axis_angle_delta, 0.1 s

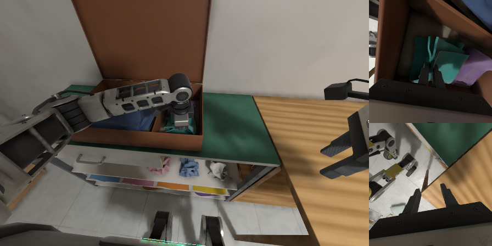R 262 -294 199, 1 0 -100, 85 -53 1, 50. L 456 51 56, 18 3 -98, 97 16 19, 9. Base. Head 5 48. Camera 119 7 451, 67 6 -74, 9 -100 0

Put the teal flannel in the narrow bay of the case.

right position: 0.0 0.0 0.0
left position: -0.4 0.0 -0.4; rotation: -0.06 0.93 0.36 2.9; gripper: 0.5
base: 0.0 0.0 0.0
